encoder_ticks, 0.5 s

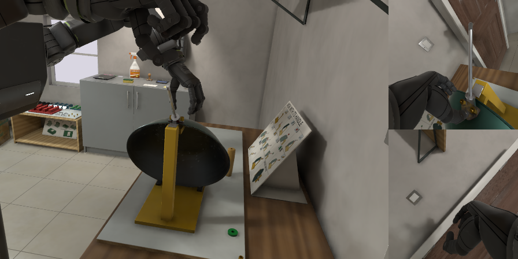R joints 84 63 -56 113 42 -65 50, 602 -280 509, 64 0 -77, 77 0 64, 11, tips 14 23 91, 14 56 92, 5 36 62, -8 34 55, -17 33 50. L joints 126 39 -122 110 85 -46 50, 535 100 335, 0 0 -100, -91 42 0, 42, tips 13 -11 105, 18 -65 105, 3 -66 105, -10 -66 102, -23 -64 92. Torso joints 785. Base. Camera 661 -631 538, -12 94 -33, 99 15 8
3006,2768,1415,3337,2526,1312,2618,11,14,23,91,14,56,92,5,36,62,-8,34,55,-17,33,50,3480,2496,655,3304,3015,1524,2615,42,13,-11,105,18,-65,105,3,-66,105,-10,-66,102,-23,-64,92,785,0,0,2048

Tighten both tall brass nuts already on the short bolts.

3006,2769,1415,3337,2525,1312,2618,11,14,23,91,15,55,92,5,36,62,-8,34,55,-18,33,50,3480,2496,655,3304,3015,1524,2615,15,13,-26,105,18,-53,106,3,-53,105,-10,-53,102,-23,-54,92,785,0,0,2048
